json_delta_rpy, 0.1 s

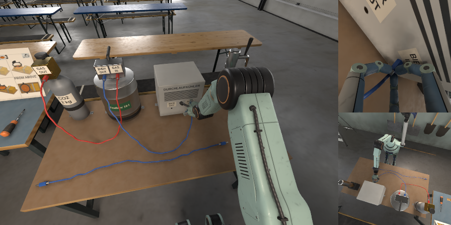R 669 -55 73, 74 -2 -67, 32 -87 37, 10, tips 0 -15 131, 9 5 130, -13 6 132. Base. Head -10 48. Camera 50 196 755, 66 -12 -74, -17 -98 0

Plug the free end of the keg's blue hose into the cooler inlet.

{"arm": {"position": {"x": 0.1, "y": 0.2, "z": -0.3}, "grip": 0.00}}
